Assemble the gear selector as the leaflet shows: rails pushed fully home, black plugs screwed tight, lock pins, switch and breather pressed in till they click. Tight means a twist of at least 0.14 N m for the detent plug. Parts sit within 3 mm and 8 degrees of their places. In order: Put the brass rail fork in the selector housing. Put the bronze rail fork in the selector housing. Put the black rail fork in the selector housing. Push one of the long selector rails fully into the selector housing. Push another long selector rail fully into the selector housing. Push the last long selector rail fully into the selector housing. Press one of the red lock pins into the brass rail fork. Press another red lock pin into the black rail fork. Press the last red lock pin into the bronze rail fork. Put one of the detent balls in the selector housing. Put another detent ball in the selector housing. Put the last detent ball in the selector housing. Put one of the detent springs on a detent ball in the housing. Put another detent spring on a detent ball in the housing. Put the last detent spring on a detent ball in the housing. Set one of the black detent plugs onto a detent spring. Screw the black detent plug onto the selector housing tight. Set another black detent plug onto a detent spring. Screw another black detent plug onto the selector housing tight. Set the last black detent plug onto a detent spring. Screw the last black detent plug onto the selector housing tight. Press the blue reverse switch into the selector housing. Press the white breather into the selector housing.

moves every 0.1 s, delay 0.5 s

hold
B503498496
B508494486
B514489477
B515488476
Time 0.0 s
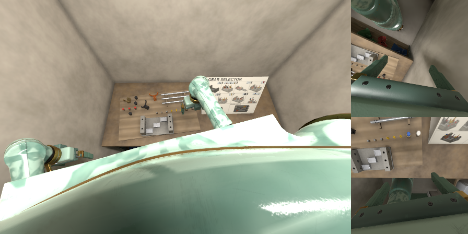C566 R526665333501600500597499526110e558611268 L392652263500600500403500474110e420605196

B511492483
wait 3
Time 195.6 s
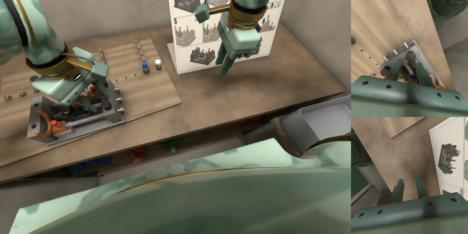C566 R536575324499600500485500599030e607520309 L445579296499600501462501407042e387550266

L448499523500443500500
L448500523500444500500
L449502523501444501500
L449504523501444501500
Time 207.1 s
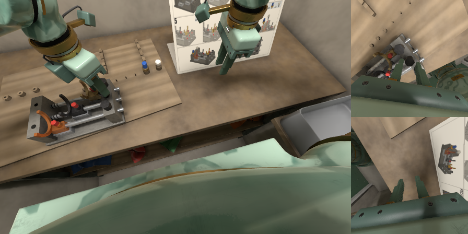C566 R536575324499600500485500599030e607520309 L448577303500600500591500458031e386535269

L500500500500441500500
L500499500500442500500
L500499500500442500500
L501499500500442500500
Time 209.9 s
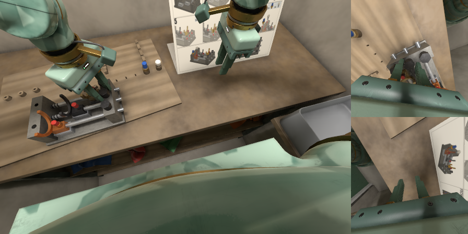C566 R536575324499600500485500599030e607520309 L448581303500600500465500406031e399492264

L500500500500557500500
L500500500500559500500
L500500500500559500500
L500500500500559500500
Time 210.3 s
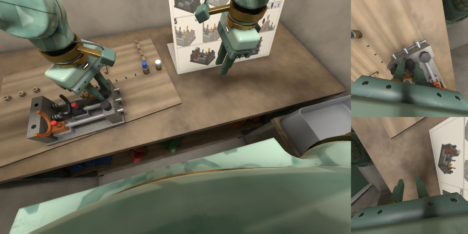C566 R536575324499600500485500599030e607520309 L448581303500600500463500407023e398492263

L500500500500559500500
L501500500500558500500
L501500500500558500500
L501500499501559500500
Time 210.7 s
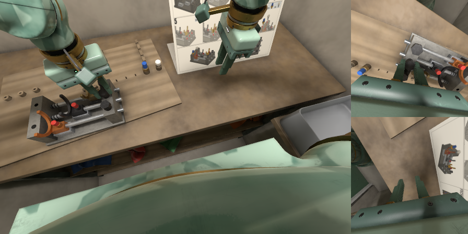C566 R536575324499600500485500599030e607520309 L448581303500600500408500461023e393501265

L500500499501559500500
L500500499500558500500
L500500499500558500500
L500500499500559500500
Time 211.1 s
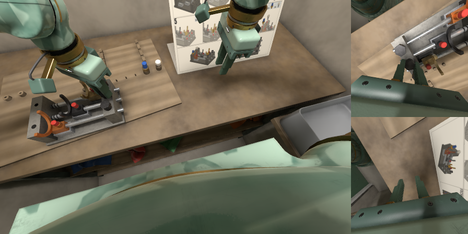C566 R536575324499600500485500599030e607520309 L448581303500600500412500548023e389510266

L500500499500559500500
L500500499500559500500
L500500499500559500500
L500500499500559500500
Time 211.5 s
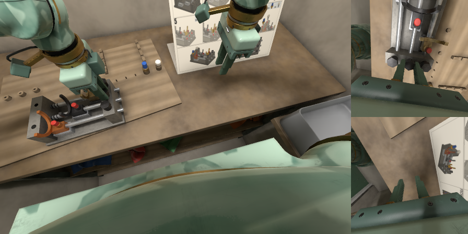C566 R536575324499600500485500599030e607520309 L448581303500600500483500598023e387518267

L500500499500558500500
L500500499500559500500
L500500499500559500500
L500500499500559500500
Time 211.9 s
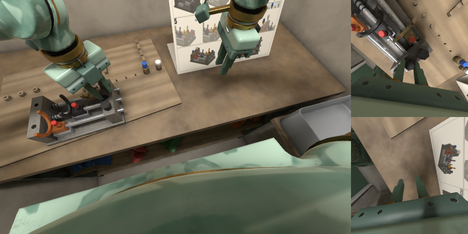C566 R536575324499600500485500599030e607520309 L448581303500600500566500575023e386526267

L500500499500559500500
L500500500500559500500e504523502
L500500500500559500500
L500500500500559500500
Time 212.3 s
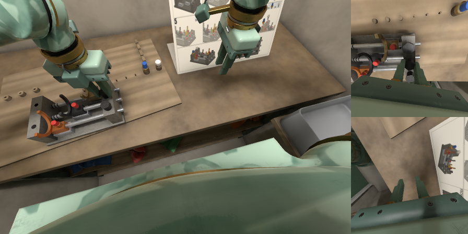C566 R536575324499600500485500599030e607520309 L448581303500600500600500495023e386534268

L500500500500558500500
L500500500500554500500
L500500500500534500500
L500500500500512500500
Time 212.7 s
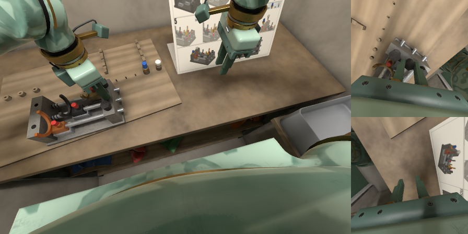C566 R536575324499600500485500599030e607520309 L448581303500600500558500419023e387543269

hold
hold
L500500500500500500510
L500500500500500500508
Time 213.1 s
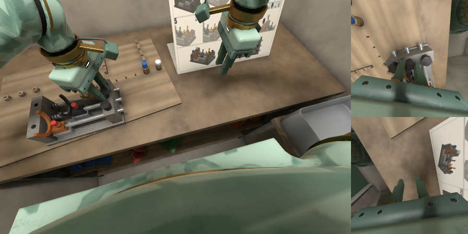C566 R536575324499600500485500599030e607520309 L448581303499600500475500403023e389551269

hold
hold
L500497499
L500491499
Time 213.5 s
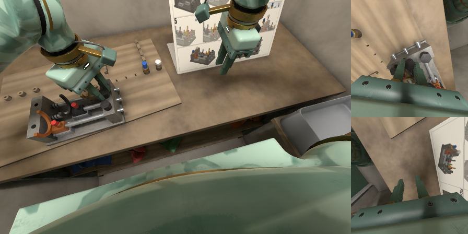C566 R536575324499600500485500599030e607520309 L448581303500600500465500406023e390551270

L500489499500486500500e498489501
L500491498500463500500e496483500
L500494498500447500500e493479498
L500497499500441500500
